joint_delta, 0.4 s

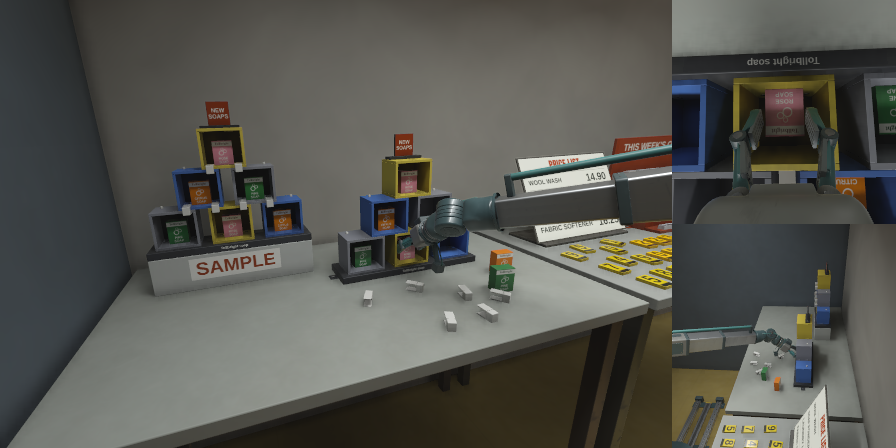R joints -36 76 166 167 -50 -39 65, 862 446 71, 81 -1 -58, 1 100 -1, 55. Torso joints 706. Base. Camera 75 904 400, 92 -27 -27, -30 -95 -4

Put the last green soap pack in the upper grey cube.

R474491454454466478554500 B500500500
